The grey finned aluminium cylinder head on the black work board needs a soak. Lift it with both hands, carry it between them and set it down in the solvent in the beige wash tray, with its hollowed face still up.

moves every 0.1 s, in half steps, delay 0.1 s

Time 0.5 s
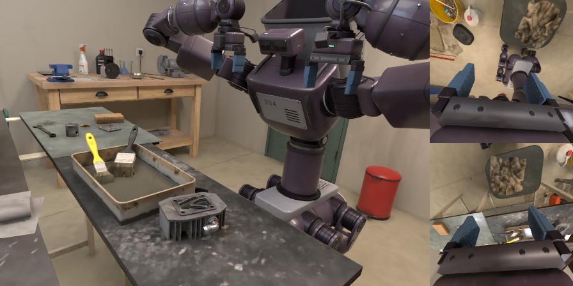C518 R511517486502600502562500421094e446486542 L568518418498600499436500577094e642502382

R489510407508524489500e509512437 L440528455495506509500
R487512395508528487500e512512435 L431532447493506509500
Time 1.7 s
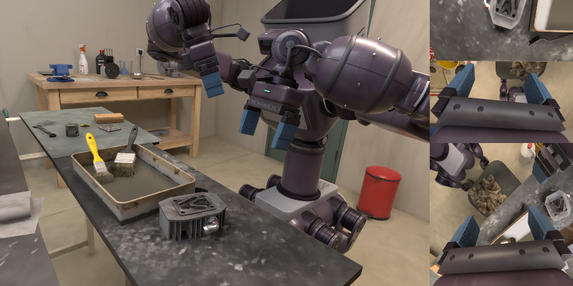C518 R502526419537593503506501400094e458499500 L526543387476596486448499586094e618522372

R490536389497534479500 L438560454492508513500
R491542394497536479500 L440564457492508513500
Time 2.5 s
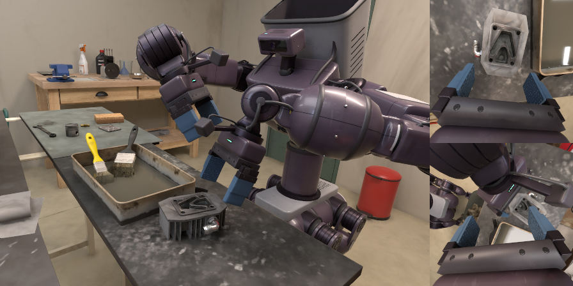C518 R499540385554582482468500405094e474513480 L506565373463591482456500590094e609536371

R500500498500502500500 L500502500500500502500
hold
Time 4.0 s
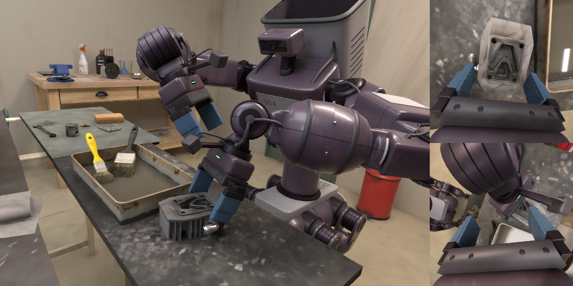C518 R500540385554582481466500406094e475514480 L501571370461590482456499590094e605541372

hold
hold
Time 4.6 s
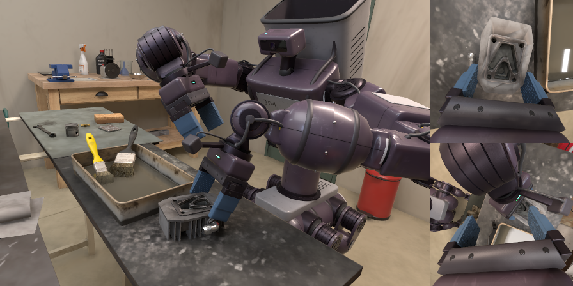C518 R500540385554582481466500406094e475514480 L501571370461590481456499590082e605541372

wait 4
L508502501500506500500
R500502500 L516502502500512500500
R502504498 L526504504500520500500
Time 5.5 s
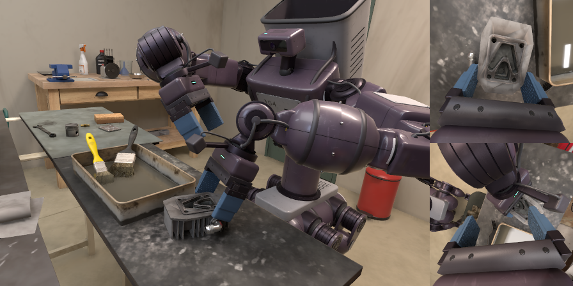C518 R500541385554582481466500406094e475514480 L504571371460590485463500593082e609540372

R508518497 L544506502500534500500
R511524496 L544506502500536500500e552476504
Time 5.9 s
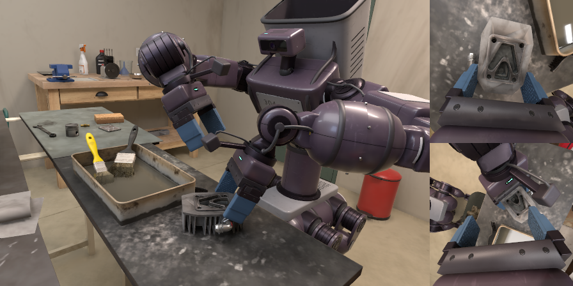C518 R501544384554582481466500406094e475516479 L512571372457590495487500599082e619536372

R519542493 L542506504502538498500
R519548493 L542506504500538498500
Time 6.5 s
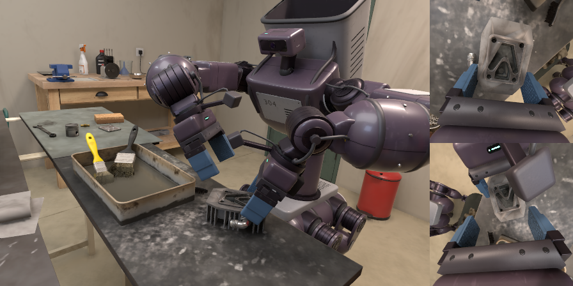C518 R507558382554582481466500406094e477523477 L524571373458590511525500597082e631530374

R507518497 L512506502502510498500
R505508497
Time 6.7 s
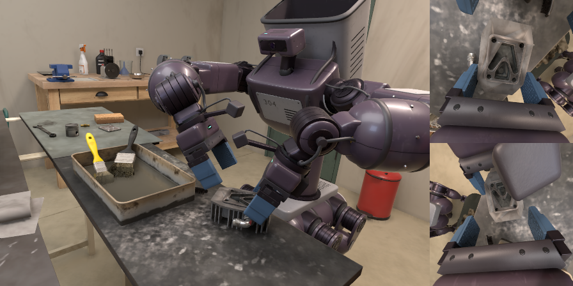C518 R509562382554582481466500406094e477524477 L526571373458590514531500595082e632529374

R502502498
hold
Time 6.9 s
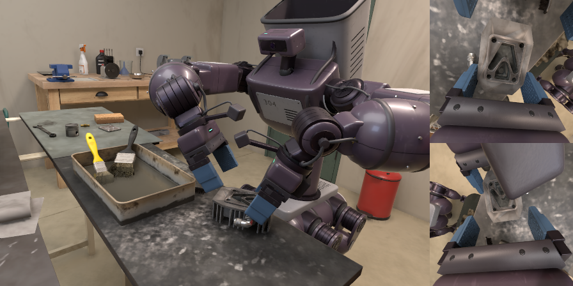C518 R509563381554582481466500406094e478525477 L527571373459590514533500594082e633529374

hold
R501510496
R503522492
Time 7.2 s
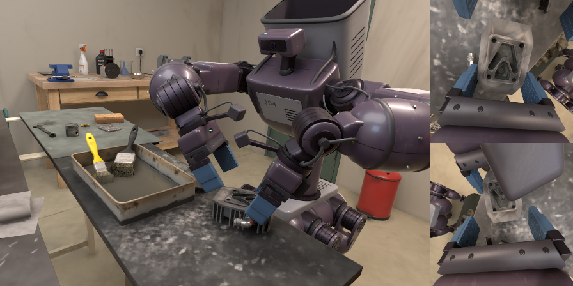C518 R509563381554582481466500406094e478525477 L527571373459590514533500594082e633529374

R510538487
R512546488502498502500
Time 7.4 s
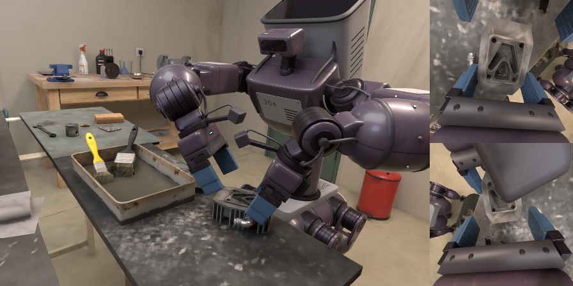C518 R510565381554582481466500406094e479526476 L527571373459590514533500594082e633529374

R514544490
R513536492500500500500
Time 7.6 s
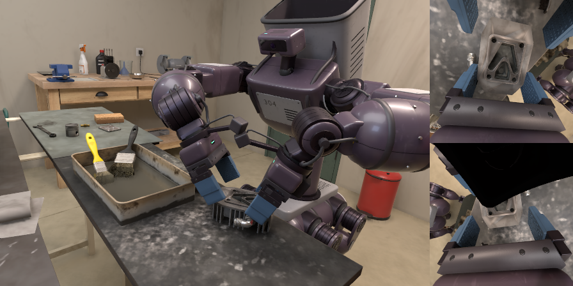C518 R511569379554582482467500406094e481529474 L527571373459590514533500594082e633529374

R511524496
R507516497
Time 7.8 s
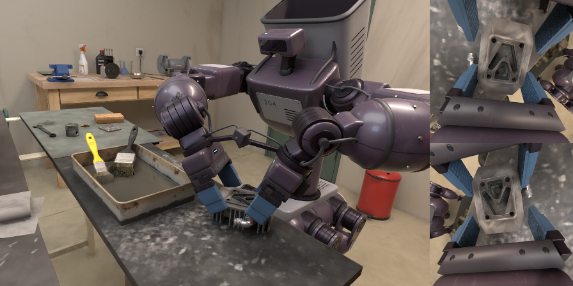C518 R512573378553583482467500406094e483531473 L527571373459590514533500594082e633529374

hold
hold
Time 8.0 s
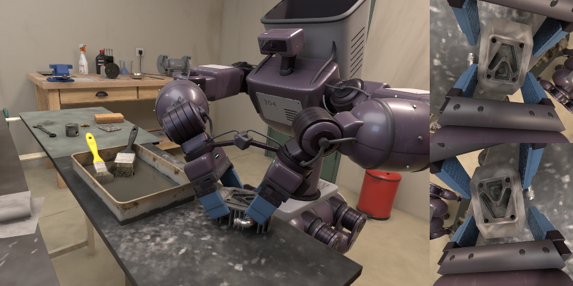C518 R513575378554582482467500406094e484532473 L527571373459590514533500594082e633529374

R500500500
R500500500500500500460
R500500500500500500460
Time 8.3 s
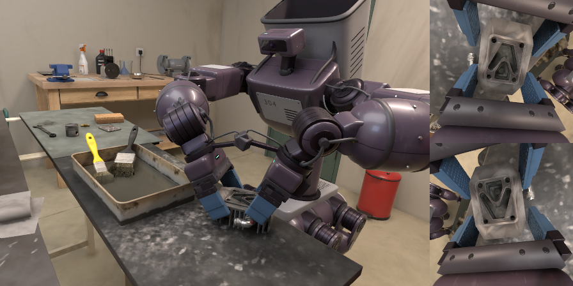C518 R513575378554582481467500406094e484532473 L527571373459590514533500594082e633529374

R500500500500500500460
hold
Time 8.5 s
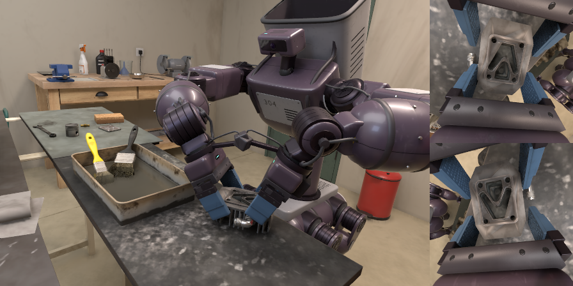C518 R513575378554582482467500406087e484532473 L527571373459590514533500594082e633529374

R500500498500500500460
R500500498500500500490
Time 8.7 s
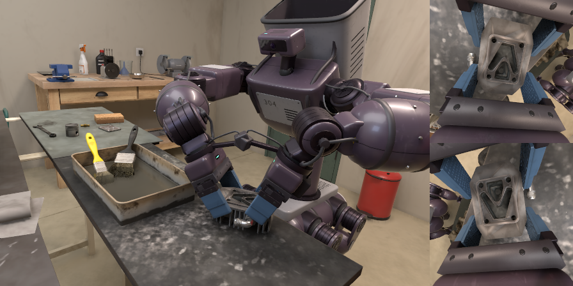C518 R513575378554582482467500406082e483532473 L527571373459590514533500594082e633529374

R500500498500500500490
R500500498500500500490
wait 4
R500486500 L500490502
R498472502 L498472502500500500500
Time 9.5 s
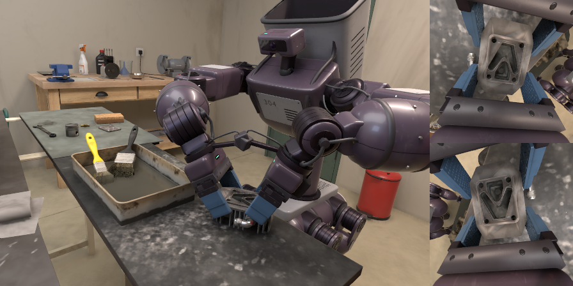C518 R513575378554582482467500405082e484532473 L527571373459590514533500594082e633529374

R492450503500502500500 L492450503500502500500
R485438508500504500500 L483438506500504500500
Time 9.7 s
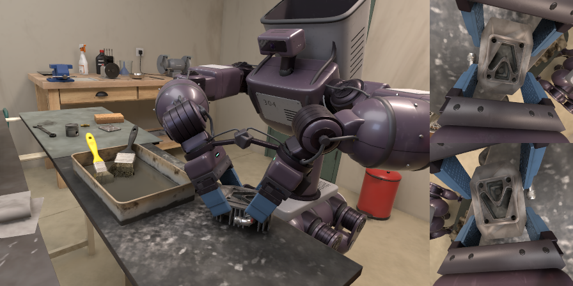C518 R513573378554583482467501405082e483530473 L527569373459590515533500594082e633529374

R463434515500510500500 L460434508500510500500
R442440522500516500500 L437440513500516500500e425514485
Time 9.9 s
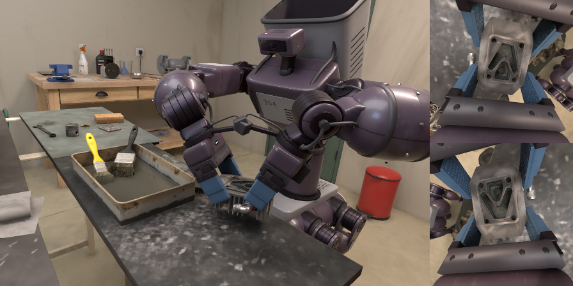C518 R512566379553583481466500406082e481527474 L525562374459590515534500594082e631528374

R423452531500520500500 L416452520500520500500e403520484
R414464534500522500500 L410464523500522502500
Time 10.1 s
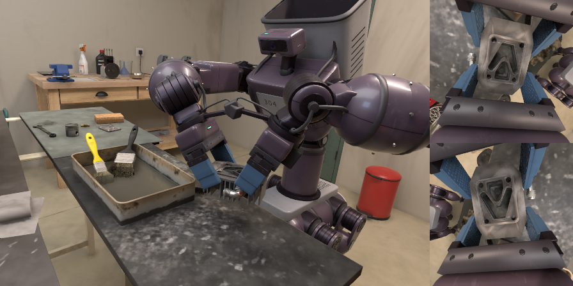C518 R506560381552583478461501408082e476523478 L519556375460590517540500592082e623529372

R412478536500524498500 L406478522500524502500
R410486535498524498500 L402486522500524502500
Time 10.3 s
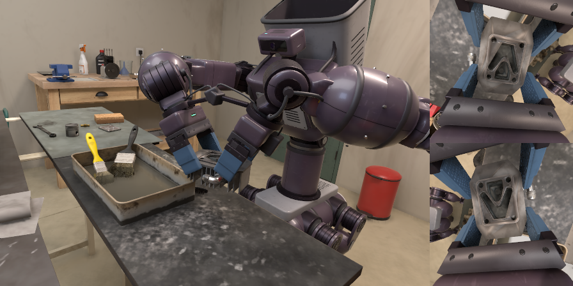C518 R497556385549583474453500412082e469521483 L510552377462590520547500588082e612532371

R410492537498524498500e447488557 L401492524500524502500
R410494535500522500500 L401494524500524502500
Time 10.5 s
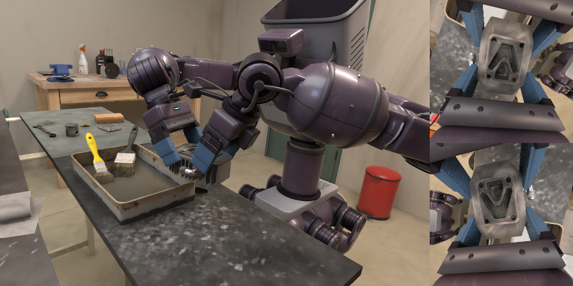C518 R488554388547583470445501416082e463520489 L500550380464590524555500584082e600534371

R414498534500522500500 L406500522502522502500
R418506534500522500500 L408506523500522500500
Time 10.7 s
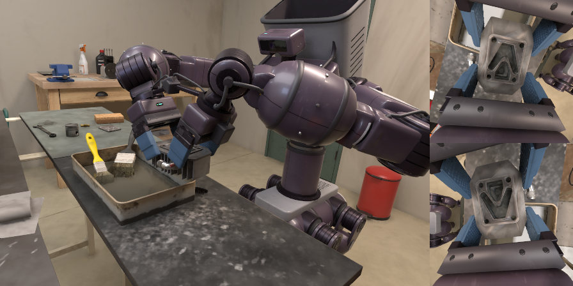C518 R478554392544583465438500421082e458518495 L490550382466590527562500578082e588535373

R427510530498520500500 L418510520500520500500
R442510524498516500500 L435510517500516500500
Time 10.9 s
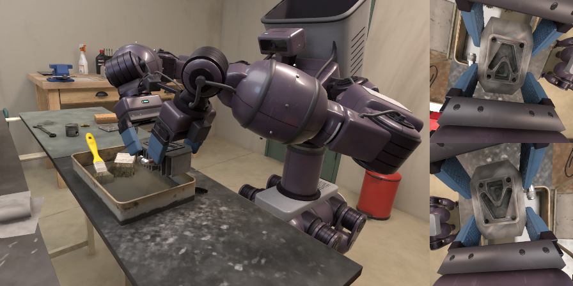C518 R470554395541583462432501427082e454518500 L480550385468590530569500573082e578536376

R461512517500510500500 L458512510500510502500
R476512511500506500500 L473514506500506502500
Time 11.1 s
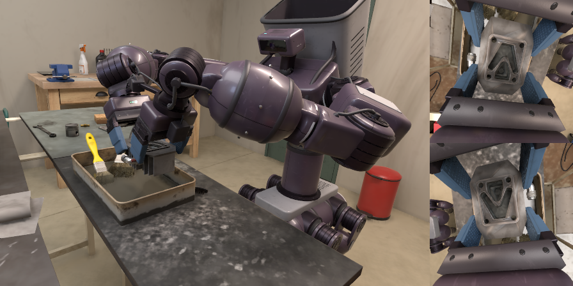C518 R463555398539582459427501432082e452519503 L473551387471590532573500568082e570536379

R487510504 L486510502
R496504501
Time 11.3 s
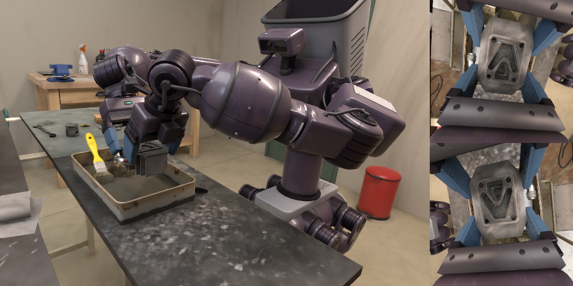C518 R460557399538583458425500434082e451519505 L470553388471590533575500566082e566536380

hold
L502500500
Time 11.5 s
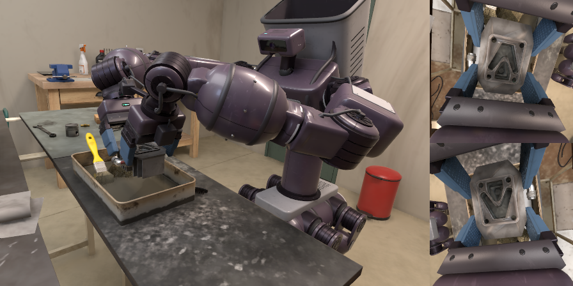C518 R459557399538583458425500434082e451520505 L469553388471590533575500566082e565537381

R500504502 L500504500
R500516502 L500516500
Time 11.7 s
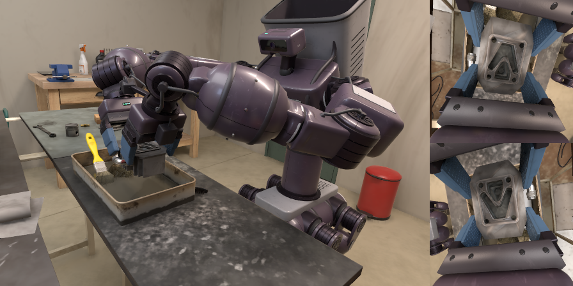C518 R460557399537583458425500434082e451519505 L469553388471590533575500566082e566536381

R500528500 L500528500e507510497
R502548500 L500548500e508518497
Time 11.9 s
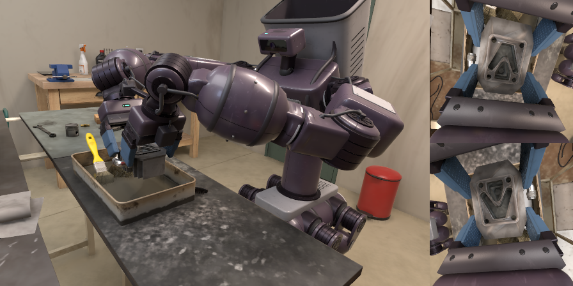C518 R459558399537583458425500434082e451520505 L469555388471590533575500566082e566537381

R500560500 L500560498
R502560502 L500560500
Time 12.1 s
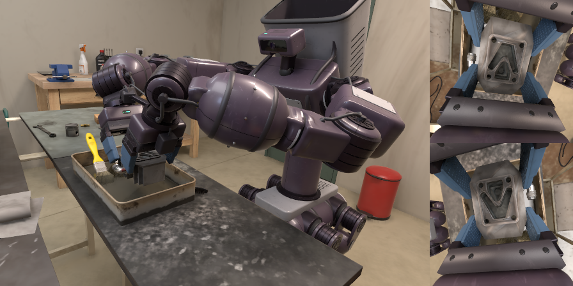C518 R459563399538583458425500434082e450523505 L469559388471590533575500566082e567539380

R500548500 L500548500
R502532502 L502532500
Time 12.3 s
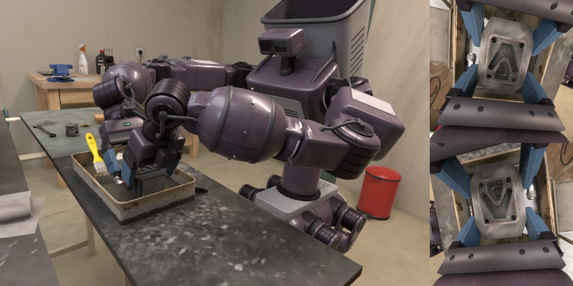C518 R459570399538583458425501434082e450526505 L469566388471590533575500566082e567542381

R502520500 L502520500
hold
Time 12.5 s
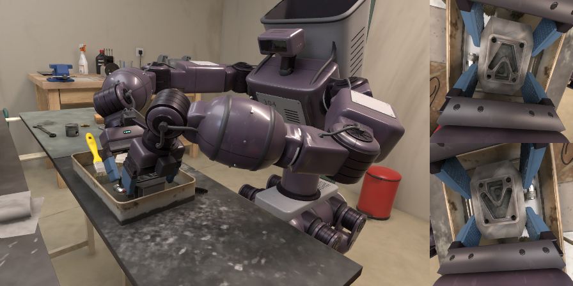C518 R460574399538583458425500434082e450529505 L469570388471590533575500566082e568544381

hold
R500504500
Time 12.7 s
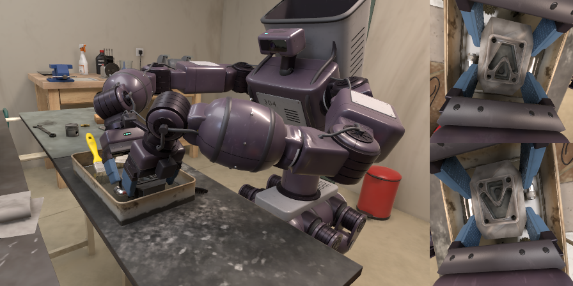C518 R460574399538582458425500434082e450529505 L469570388471590532575500566082e568544381

hold
R500504500502500500510 L500506500500500500510
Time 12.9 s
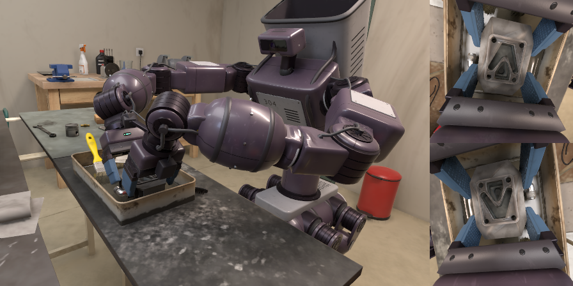C518 R460574399538582458425500434082e451529505 L469570388471590532575500566082e568544381

R500502500500500500508 L500504500500500500507
R500500500500500500512 L500502500500500500512
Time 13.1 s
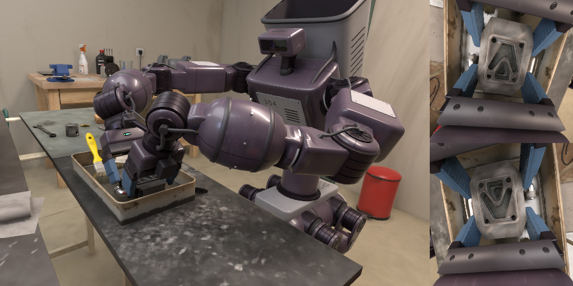C518 R460574399538582458425500434082e451529505 L469570388471590533575500566082e568544381

hold
hold
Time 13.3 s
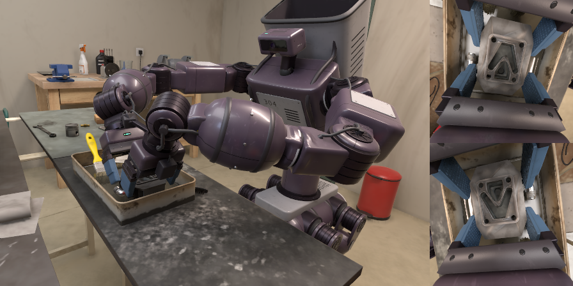C518 R460574399538582457425500434082e450529505 L469570388471590532575500566092e568545381

hold
R498494502 L500496500
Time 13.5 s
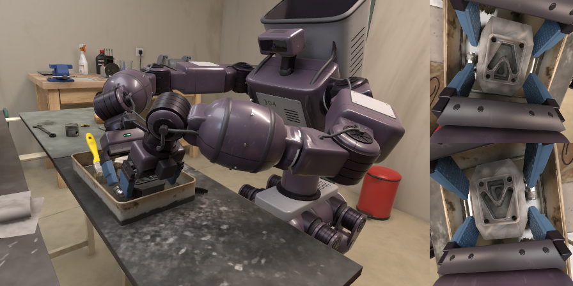C518 R460575399538582458425501434094e450530505 L469570388471590532575500566094e568545381

R495484505 L503484496
R492468513 L507466491
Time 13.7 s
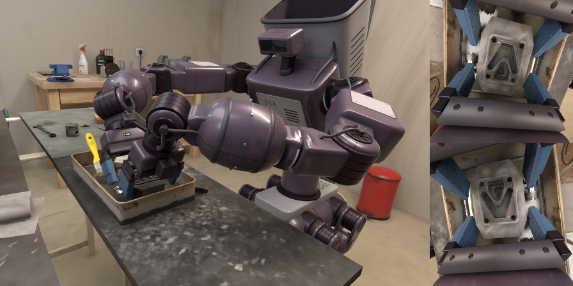C518 R460574400538582458425500434094e450529505 L469570388471590532575500566094e568545381

R489448523 L516444488
R485434530 L524428487
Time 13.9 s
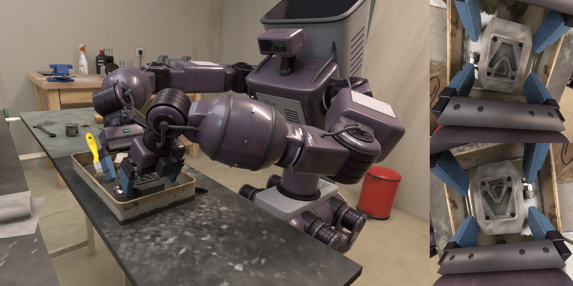C518 R459571401538582458425501434094e449528506 L470568387471590532575500566094e568543380

R485424536e483452536 L530418488e520458487
R486420540 L534416489e522456485
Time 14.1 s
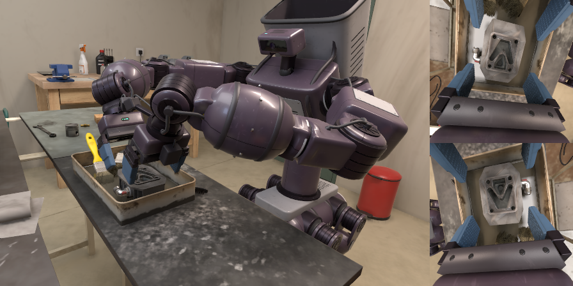C518 R457564404538582457425500434094e448524510 L472560386471590532575500566094e570540379

R490424541 L533418493e522460489
R494436538 L529432496e517470492
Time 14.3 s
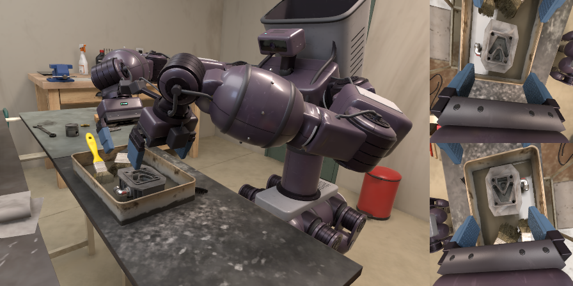C518 R456556408538582457425500434094e446519514 L476551385471590532575500566094e572535378

R496454526 L523452495e513478494
R498470516 L514470498
